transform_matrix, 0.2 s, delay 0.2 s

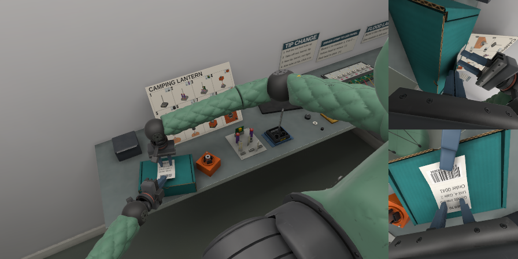R 700 263 970, 0 0 -100, 30 95 0, 30. L 620 299 976, 68 -65 -34, 36 -11 93, 0. Base. Camera 22 327 1805, 68 -22 -70, -40 -91 -10
right matrix: -0.953 0.302 0.000 0.700 0.302 0.953 -0.001 0.263 0.000 -0.001 -1.000 0.970; gripper: 0.030
left matrix: 0.642 0.363 0.676 0.620 0.750 -0.111 -0.652 0.299 -0.161 0.925 -0.343 0.976; gripper: 0.000
base: 0.000 0.000 0.000

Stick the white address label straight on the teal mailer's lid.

right matrix: -0.954 0.301 -0.001 0.700 0.301 0.954 0.000 0.263 0.001 -0.001 -1.000 0.965
left matrix: 0.645 0.362 0.673 0.618 0.747 -0.112 -0.656 0.300 -0.162 0.926 -0.342 0.978; gripper: 0.009
